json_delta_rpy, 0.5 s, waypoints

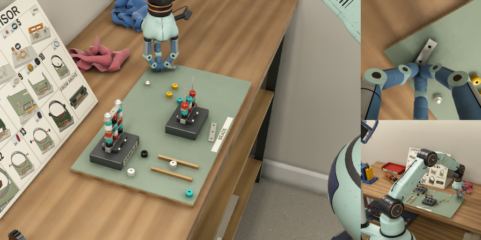R 557 -176 34, -1 0 -100, -52 85 1, 2, tips 0 -13 146, 6 3 146, -6 3 146. Base. Camera 112 955 815, 25 -74 -62, -94 -35 4

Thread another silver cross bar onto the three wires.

{"arm": {"position": {"x": -34.4, "y": 43.3, "z": 56.6}, "rotation": {"roll": -0.4, "pitch": 0.1, "yaw": -30.8}, "grip": 0.00, "thumb": {"thumb_x": 0.0, "thumb_y": 8.8, "thumb_z": -5.0}, "index": {"index_x": -13.3, "index_y": -7.2, "index_z": -8.3}, "middle": {"middle_x": 13.0, "middle_y": -7.2, "middle_z": -8.3}}, "base": {"forward": -0.1, "left": 0.1, "turn_left": 0.0}}
